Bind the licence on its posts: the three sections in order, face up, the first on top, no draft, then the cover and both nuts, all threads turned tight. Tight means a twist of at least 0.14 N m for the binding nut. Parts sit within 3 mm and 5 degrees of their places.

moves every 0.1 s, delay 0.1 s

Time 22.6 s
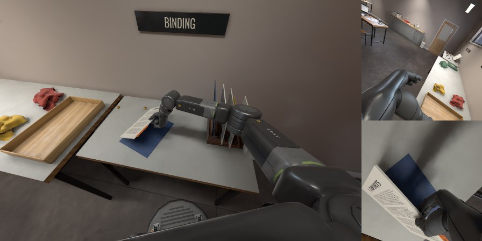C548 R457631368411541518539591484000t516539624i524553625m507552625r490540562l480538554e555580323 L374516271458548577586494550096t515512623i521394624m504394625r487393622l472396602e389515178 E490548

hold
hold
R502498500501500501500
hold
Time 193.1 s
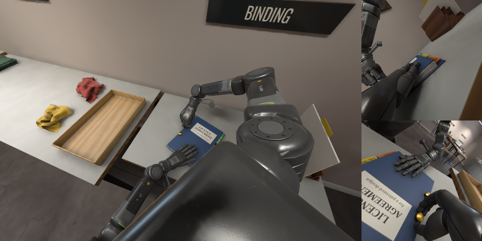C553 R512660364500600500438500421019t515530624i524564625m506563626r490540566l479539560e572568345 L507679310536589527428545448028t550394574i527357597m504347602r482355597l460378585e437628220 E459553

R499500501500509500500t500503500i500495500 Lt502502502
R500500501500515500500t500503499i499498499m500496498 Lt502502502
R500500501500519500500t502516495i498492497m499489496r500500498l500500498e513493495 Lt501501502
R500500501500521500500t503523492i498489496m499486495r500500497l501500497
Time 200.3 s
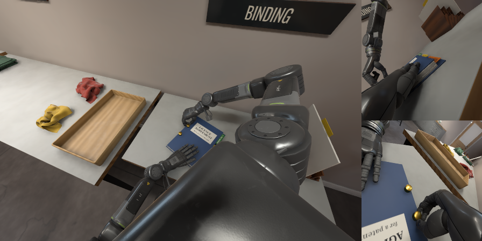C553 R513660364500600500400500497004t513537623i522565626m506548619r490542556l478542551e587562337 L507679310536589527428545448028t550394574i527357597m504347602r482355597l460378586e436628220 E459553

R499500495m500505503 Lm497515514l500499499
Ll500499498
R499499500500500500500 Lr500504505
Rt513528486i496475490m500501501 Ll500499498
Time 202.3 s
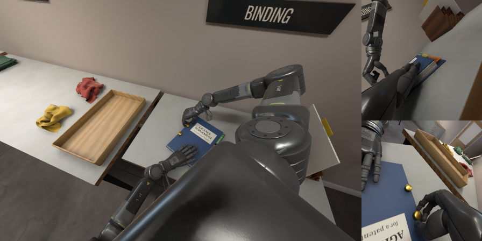C553 R513660364500600500400500497019t516529623i525572625m506554619r490542558l478540552e587562337 L507679310536589527428545448028t550394574i527357597m504347602r482355597l460377585e436628220 E459553

Rt499496501i498499500m500525508r500499506l500499503 Lt499501502
Ri499496500m499512504l500500502 Lt500501502
Rm499498500r500500504l500500502 Lt501502502i499514513r501505506
Rm500492499r500500502
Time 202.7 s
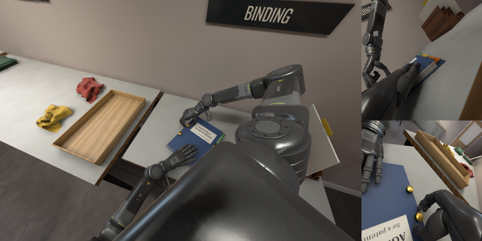C553 R513660364500600500400500496033t515524624i524569625m506577627r490540564l478539556e587562338 L507679311536589527428545448028t550394574i526356597m504346602r482355597l460377585e436628221 E459553

Rr500500502 Lm497516515
Rl501500502 Lt500501502
Rr500500501
hold
R499500500500499500500l500500501 Lt500501501
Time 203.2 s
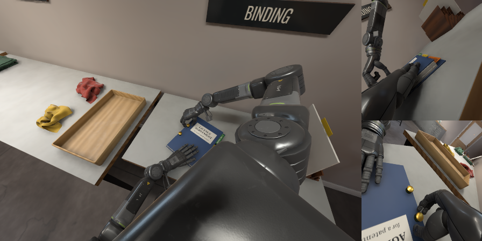C553 R513660364500600500400500496029t515525624i524569625m506569625r490540566l479539559e587562338 L507679311536589527428545448028t550394574i527357597m504347602r482355597l460377585e436628221 E459553

R499500500500487500500
R499500501500472499500
R498500501500461500500 Lt500501501
R497500501500457500500
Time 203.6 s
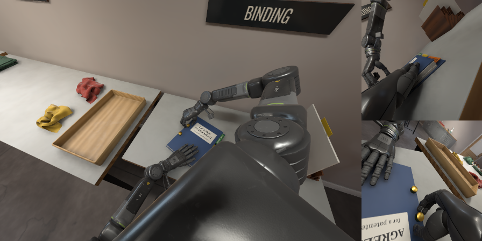C553 R513660364500600500406500466029t515525624i524569625m506569625r490540566l479539559e583565340 L507679311536589527428545448028t549394574i527357597m504346602r482355597l460377585e436628221 E459553

R498500500500457500500 Lt500500501
R498499501500458500500e471509514
R499499501500470500500
R499499501500485499500 Lr501505505
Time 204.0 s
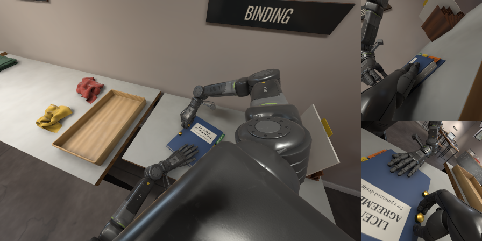C553 R512660363499600500436500423029t515525624i524569625m506569625r490540566l479539559e573569345 L507679310536589527428545448028t549394574i527356597m504346602r482355597l460377585e437628220 E459553

Lm498516515
Lt500501502
hold
R498500501t500505500i500496500m500495500 Lt501502502
R498501502 Lt501502502m498516514
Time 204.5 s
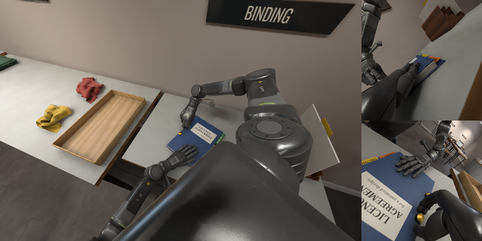C553 R513660363500600500439500421029t515525624i524569625m506569625r490540566l479539559e573569345 L507679310536589527428545448028t550394574i527356597m504346602r482355597l460377585e436628220 E459553

R498501502t500505500i500495500m500495500
R498501502t500505500i500495500m500495500 Lt501501502i499514513
R499500501500502500500i500495500m500495500 Lt500501502m497516514
R499500501500507500500t500505500i499500500m500500499
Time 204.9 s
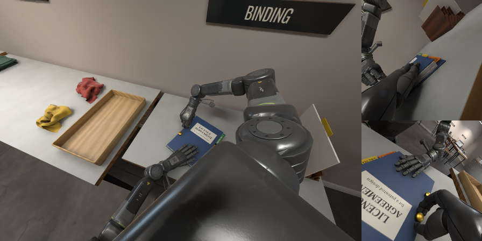C553 R512660364500600500439500421018t515531625i524563626m506564626r490540566l479539559e572569345 L507679311536589527428545448028t550394574i527357597m505347602r483355597l460377585e437628221 E459553

R500501501500512500500t500503499i499497499m500497499 Lr500505506
R500501501500517500500t502516494i498491497m499491496r500500498l500500499
R500501500500519500500t504527489i498484495m499485494r500500497l501500497
R500500501500521500500t505532485i497482493m499483492 Lm497516515r500505505
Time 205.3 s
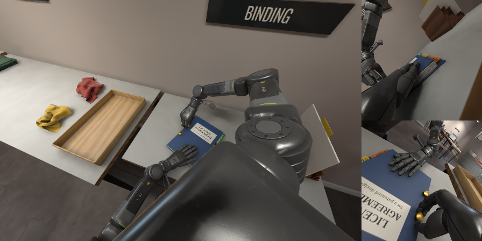C553 R512660364500600500426500433014t514533624i524563625m506562625r490540565l478539559e577568343 L507679311536589527428545448028t550394574i527357597m504347602r482355597l460377585e437628221 E459553

R499500501500521500500r500500497 Lr500504504
R499500501500522500500t508531486m500483492r500500497l501501498
R499500501500521500500l501501498 Lr500505505
R499500501500522500500t511530486r500500497l500500498
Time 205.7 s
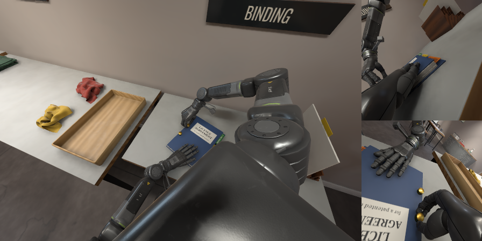C553 R512660364500600500410500456012t510535623i524561625m507562625r490540561l479539555e582566340 L507679311536589527428545448028t549394574i527357597m504347602r482355597l460377585e436628221 E459553

R500500501500520500500l500500498 Lt500501501
R500500501500516500500t512531486r500501497l500500498
R500500502500511500500 Lt500500501
R500500501500506499500t514530486i496483494m497482491r500501498l500501498 Lt500500501
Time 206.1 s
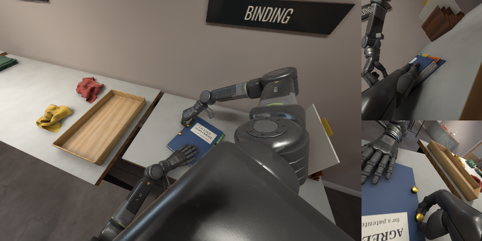C553 R512660364500600500402500479011t509535623i524561625m508562625r490540558l479540553e585564338 L507679311536589527428545448028t549394574i527357597m504346602r482355597l460377585e436628221 E459553

hold
Rt516530486r499501499 Lt500501502r501505506
Lt501502502
R499500501500500500500t514526489i497484494m498484492l500501500
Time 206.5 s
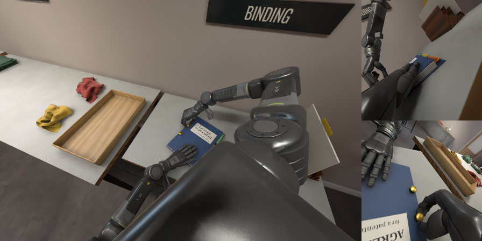C553 R513660364500600500402500483012t510535623i524562626m507563625r490542557l479541551e586564338 L507679311536589527428545448028t550394574i526356597m504346602r482355597l460377585e437628221 E459553

Rt505511497i499493498m499493498 Lt501502502
Rt499500500i500501500m501500500r501499500l500499500 Lt503502502
Rt499499500m501502500l500499500 Lt502502502r500505505
Rt500499500i499502500m501502500
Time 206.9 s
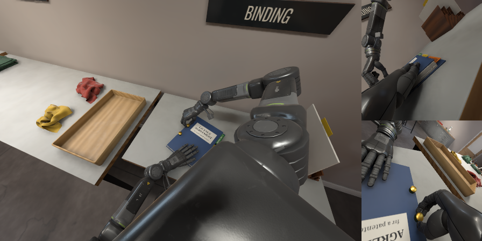C553 R512660364500600500402500483015t509534623i524564626m508564626r490541557l478540551e586564338 L507679311536589527428545448028t550395574i527357597m504347602r483355597l460377585e436628221 E459553

Rt500498500i499501500m500502500
Rt501495500i500504500m500504500r500500501 Lt501501502r500505505
Rt503491500i500506499m499507499r499500503l501500502
Rt504493500i500507499m499505499r500499504l501499505
Rt504496501i500503500m499501500r500500507 Lt501501501
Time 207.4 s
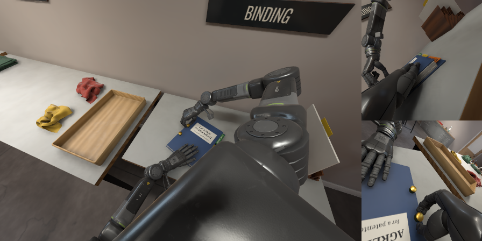C553 R513660364500600500402500483027t511527623i524568625m507570625r490541559l478540552e586564338 L507678311536589527428545448028t550395574i527357597m504347602r482355597l460377585e436628221 E459553

R499500500t503499501i500499500r500500505 Lr500505506
Rl500500502
Rr499500502l500500502
Rt501500500
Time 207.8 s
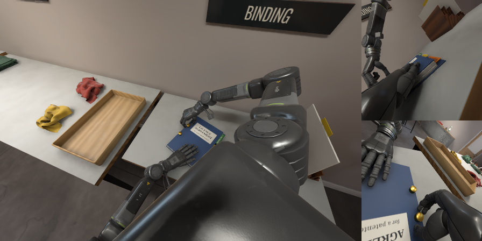C553 R513660363500600500402500483029t514525624i524569625m507569626r490540565l479539558e586564338 L507679311536589527428545448028t550394574i527357597m504347602r482355597l460377585e436628221 E459553

Rt502500500l500500502 Lr500505505
Rr500500501
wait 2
R499495501t501494500i500505500m500504500 L493513495
R499489500t501487500i500510500m500510500 L493502495
R499477498t500489500 L493489495
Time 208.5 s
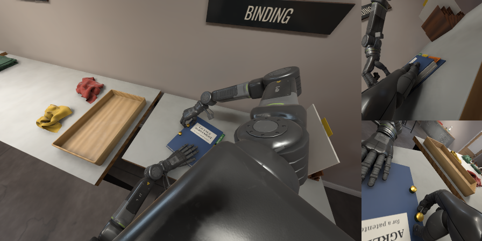C553 R513659363500600500402500483034t516522624i524571625m507571626r490540566l478539559e586563338 L506678310535590527427544448028t550395575i526357598m504347603r482356598l460377585e435628220 E459553

R501468493500500501500t499494500 L492478494t504501500m498515512e491498499
R505462480499500505500 L490466487t504501499i500511509m499513510r500499499e487498492
R509461467498500508500 L488458480t504500499i500500501m501508506r500496496e484498484
R513462458498500511500 L487456473i501493494m502494496e484499478
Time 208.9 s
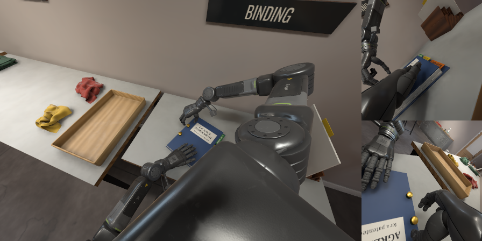C553 R514647358496600499402496483050t515514624i524579625m507579626r490540566l478539559e595555330 L504668306531592523425538446014t554396575i526371610m502363616r482359601l460377585e430627215 E459553

R514464456498500511500 L486461472i501489491m502487490r500497497e484499478
R514467457498500511500e529477464 L489469476i500492492m502486488e487499482
R511470461498500510500 L491478483i500494494m501491491e491498489
R508477470498500508500 L495488491i500497496m500495494
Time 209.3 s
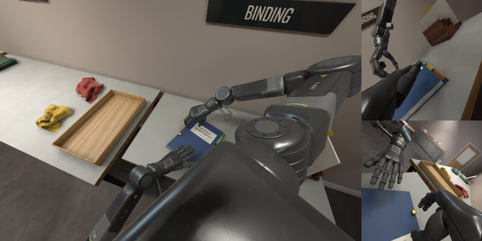C553 R519632340480598497404479483050t515514624i524579625m507579626r490540566l478539559e606545317 L499653296530593523425538445026t556396574i526360602m504350605r482355597l460377585e425627208 E459553

R505485480498500505500
R502492490 Lm500498498
R499497497499500501500
R498499500
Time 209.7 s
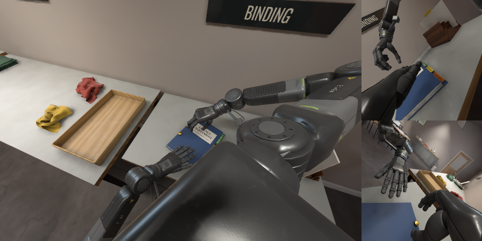C553 R521628334475597496405475484050t515514624i524579625m507579626r490540566l478539559e609543312 L498652295530593522425537445028t555396574i526360601m504347602r482355597l460377585e424626208 E459553

hold
hold
hold
hold
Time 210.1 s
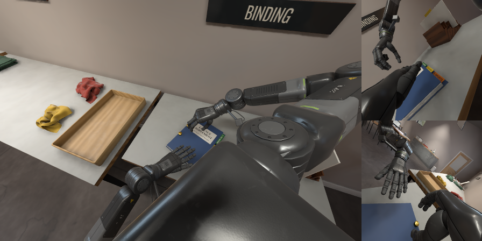C553 R521628334475597496405474484050t515514624i524579625m507579626r490540566l478539559e609543312 L498652295530593522425537446028t555396574i526360601m504346602r482355597l460377585e424626208 E459553

L498500500
hold
hold
hold
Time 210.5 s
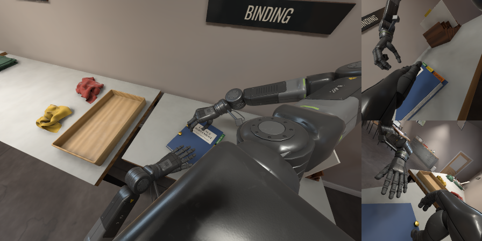C553 R521628334475597496405474484050t515514624i524579625m507579626r490540566l478539559e609543312 L498652295530593522425537446028t555396574i526360601m504346602r482355597l460377585e424626207 E459553

done
